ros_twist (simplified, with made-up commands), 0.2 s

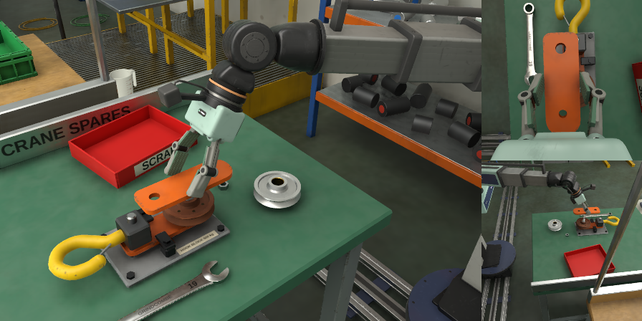R 799 -300 135, 55 0 -84, 0 -100 0, 55. Base. Camera 1075 203 581, -49 -64 -59, -79 61 0

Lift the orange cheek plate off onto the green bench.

twist: {linear: {x: -0.160, y: 0.159, z: -0.013}, angular: {x: 0.00, y: 0.00, z: 0.00}}
gripper: {position: 0.046}
cmd_vel: {linear: {x: 0.000, y: 0.000}, angular: {z: 0.00}}
